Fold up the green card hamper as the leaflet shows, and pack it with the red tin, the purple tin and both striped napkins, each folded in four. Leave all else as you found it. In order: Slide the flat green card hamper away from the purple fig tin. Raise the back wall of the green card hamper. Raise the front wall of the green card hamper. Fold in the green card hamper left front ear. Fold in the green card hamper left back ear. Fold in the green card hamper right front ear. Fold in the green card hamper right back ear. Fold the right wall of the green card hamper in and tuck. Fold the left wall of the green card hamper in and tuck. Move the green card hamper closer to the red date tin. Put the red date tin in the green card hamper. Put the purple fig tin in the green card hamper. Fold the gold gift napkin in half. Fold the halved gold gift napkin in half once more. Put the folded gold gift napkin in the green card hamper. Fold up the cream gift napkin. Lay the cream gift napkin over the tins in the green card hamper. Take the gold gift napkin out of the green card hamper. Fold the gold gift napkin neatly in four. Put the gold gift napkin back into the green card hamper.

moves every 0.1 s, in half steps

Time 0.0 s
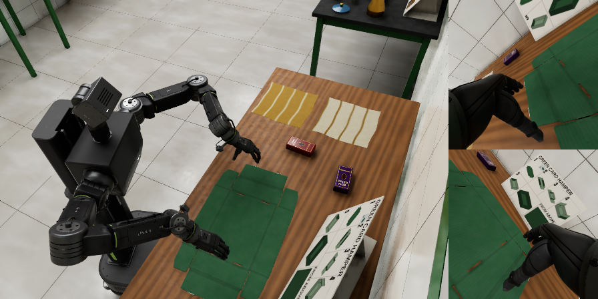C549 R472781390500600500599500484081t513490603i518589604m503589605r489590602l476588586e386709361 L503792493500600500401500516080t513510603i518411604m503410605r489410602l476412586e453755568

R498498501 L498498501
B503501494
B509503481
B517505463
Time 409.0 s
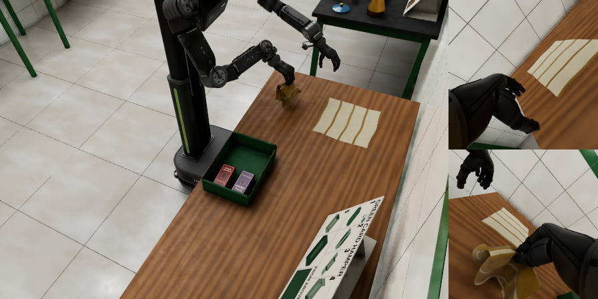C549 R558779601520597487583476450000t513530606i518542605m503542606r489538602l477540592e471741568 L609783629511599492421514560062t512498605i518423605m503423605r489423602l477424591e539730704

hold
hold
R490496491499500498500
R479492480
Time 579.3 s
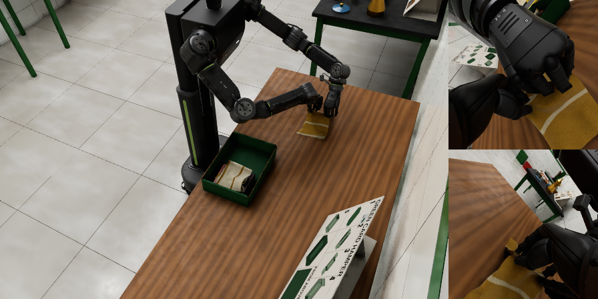C549 R582796571508600497546498589000t512528605i519541605m504542606r489539603l477540592e500751524 L599796560505600495545502589000t513470605i519458606m504458605r489462602l477460592e566747642

R494448502 L494446502
R494448502 L494448502
R494448502 L497450503
R494452502 L497452503e516478507
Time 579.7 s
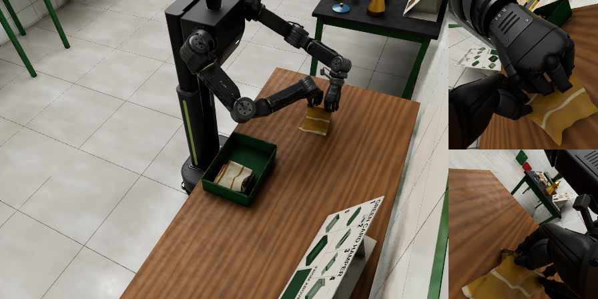C549 R581788571509600498546498589000t512528605i519541605m504542606r489539603l477540592e501748522 L598788561505600495545502589000t513470605i519458606m504458605r489462602l477460592e568745644

R496456501 L496456501e520470507
R497462503 L496462501
R497468503 L496468501
L496478501
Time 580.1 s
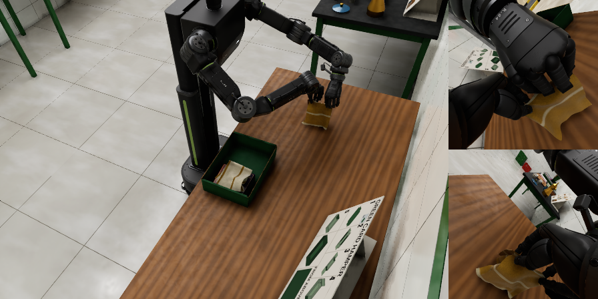C549 R581782571508600498546498589000t512528605i519541605m504542606r489539603l477540592e502746521 L598782561505600495545502589000t513470605i519458606m504458605r489462602l477460592e571742646

R496488501
hold
hold
hold
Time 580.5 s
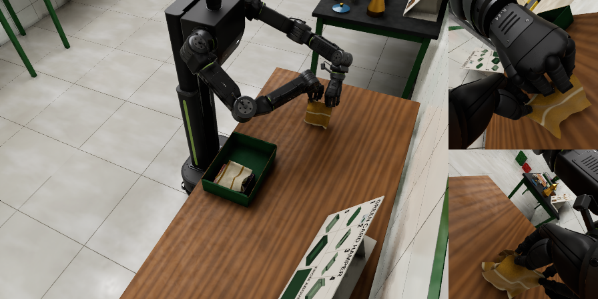C549 R581782571508600498546498589000t512528605i519541605m504542606r489539603l477540592e502746520 L598781561505600495545502589000t513470605i519458606m504458605r489462602l477460592e571741646

hold
hold
hold
hold
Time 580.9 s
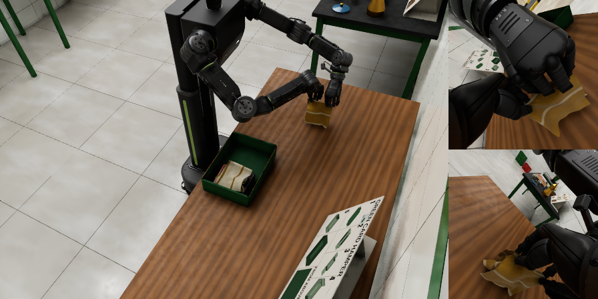C549 R581782571508600498546498589000t512528605i519541605m504542606r489539603l477540592e502746520 L598781561505600495545502589000t513470605i519458606m504458605r489462602l477460592e571741646

hold
hold
hold
hold
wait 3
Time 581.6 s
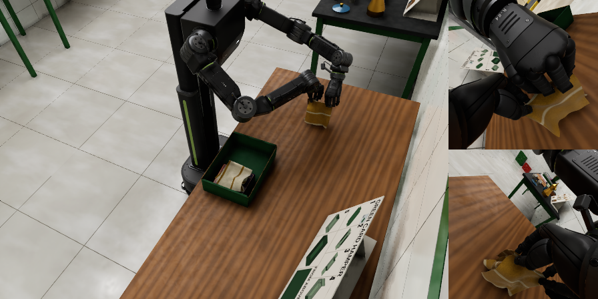C549 R581782571508600498546498589000t512528605i519541605m504542606r489539603l477540592e502746520 L598782561505600495545502589000t513470605i519458606m504458605r489462602l477460592e571741646

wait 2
R498498501
R498490501e504486499 L498488501e500488496
R498474501e504470499 L498474501e500474496
R498460501e504456499 L498458501e500458496
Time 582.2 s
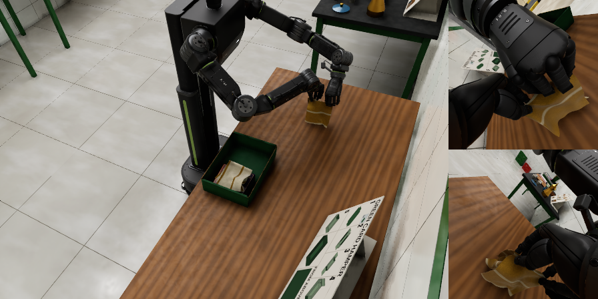C549 R581779571508600498546498589000t512528605i519541605m504542606r489539603l477540592e502744520 L598779561505600495545502589000t513470605i519458606m504458605r489462602l477460592e571740646

R496454501e503454501 L497454503e500454496
R496462501e501462502 L497462503e500462494
hold
L498490501
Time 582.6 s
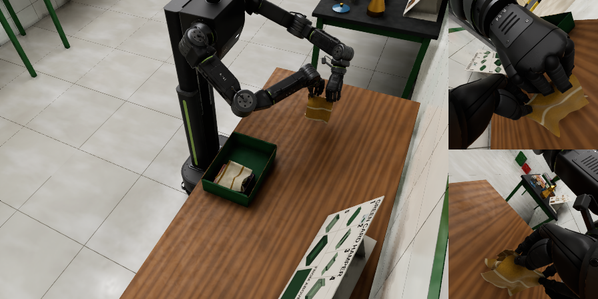C549 R581774572508600498546498589000t512528605i519541605m504542606r489539603l477540592e502738520 L598774561505600495545502589000t513470605i519458606m504458605r489462602l477460592e571734647

hold
hold
hold
hold
B499498500
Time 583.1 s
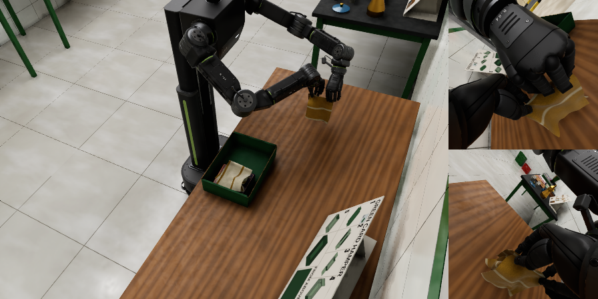C549 R581774572508600498546498589000t512528605i519541605m504542606r489539603l477540592e502737520 L598774561505600495545502589000t513470605i519458606m504458605r489462602l477460592e571734646

B495491500
B489480501
L492496497502500499500 B482468502
B476458502
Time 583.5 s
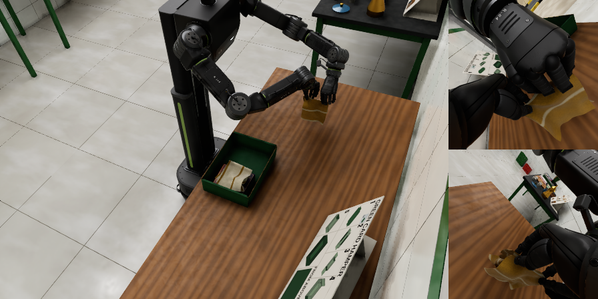C549 R572774566508600497545499589000t512528605i519541605m504542606r489539603l477540592e495737515 L589774556505600495545502589000t513470605i519458606m504458605r489462602l477460592e564734642

B472450501
B470446502
B469444502
B470446502
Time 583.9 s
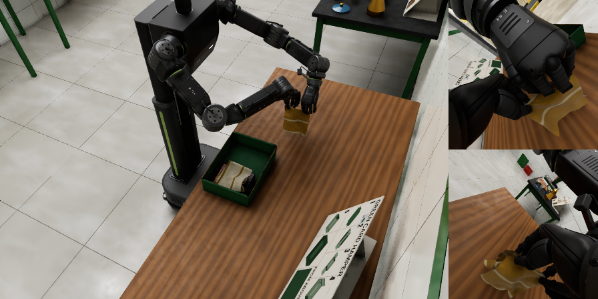C549 R550774552508600498545498589000t512528605i519541605m504542606r489539603l477540592e474737501 L567774541505600495545502589000t513470605i519458606m504458605r489462602l477460592e542733628

B472450502
B476458502
B481467501
B488478501
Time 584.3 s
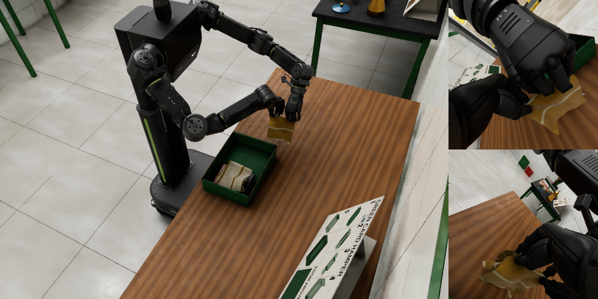C549 R533774541509600498545498589000t512528605i519541605m504542606r489539603l477540592e457737490 L550774531505600496544501590000t513470605i519458606m504458605r489462602l477460592e525733617

R505500507498500501500 B494490500
hold
hold
hold
